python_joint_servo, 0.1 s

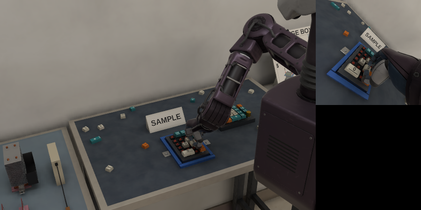R joints 101 18 -130 125 43 -80 136, 436 -48 36, 4 -1 -100, 96 -26 4, 6, tips 15 25 90, 15 51 92, 6 37 56, -8 34 51, -18 34 46. Torso joints 638. Base. Camera -265 585 758, 69 -50 -52, -60 -80 -4
arm.servo_j([1.762, 0.322, -2.273, 2.188, 0.756, -1.396, 2.375])
arm.gripper.move(0.006)
arm.move_thumb(0.015, 0.025, 0.090)
arm.move_index(0.015, 0.051, 0.092)
arm.move_middle(0.006, 0.037, 0.056)
arm.move_ring(-0.008, 0.034, 0.051)
arm.move_little(-0.018, 0.034, 0.046)
torso.move(0.638)
base.move(0.000, 0.000, 0.000)

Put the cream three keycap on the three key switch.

arm.servo_j([1.762, 0.322, -2.279, 2.187, 0.751, -1.390, 2.375])
arm.gripper.move(0.000)
arm.move_thumb(0.015, 0.028, 0.089)
arm.move_index(0.016, 0.048, 0.090)
